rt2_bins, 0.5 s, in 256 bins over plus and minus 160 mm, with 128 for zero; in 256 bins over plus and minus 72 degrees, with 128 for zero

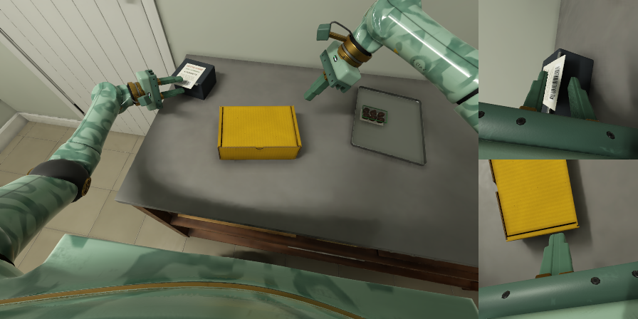R 594 -122 152, -6 43 -90, 99 16 1, 0. L 665 285 77, 63 -75 -21, -25 6 -97, 31. Base. Head 8 61. Camera 156 9 536, 48 7 -87, 14 -99 0

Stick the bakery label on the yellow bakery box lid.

0 128 128 128 128 128 128 255 130 128 135 128 128 128 255 128 128 128 128 128
